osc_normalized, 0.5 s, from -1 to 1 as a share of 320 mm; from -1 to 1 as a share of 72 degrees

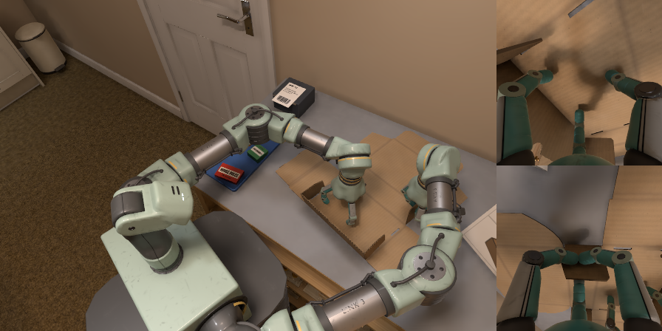R 653 -177 45, 7 0 -100, -87 50 -6, 4, tips 0 -10 133, 8 3 134, -10 5 134. L 518 -27 24, -2 2 -100, 100 0 -2, 89, tips 0 52 147, 45 -26 146, -45 -26 146. Base. Camera 62 -367 978, 27 55 -79, 79 -59 -14

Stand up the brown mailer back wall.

[-0.042, 0.002, 0.026, 0.000, 0.000, 0.000, 1.00, 0.000, 0.029, -0.026, -0.044, -0.026, -0.047, 0.055, -0.031, -0.046, -0.001, 0.001, -0.059, 0.000, 0.000, 0.000, -0.26, 0.000, 0.000, 0.000, 0.000, 0.000, 0.000, 0.000, 0.000, 0.000, 0.000, 0.000, 0.000]
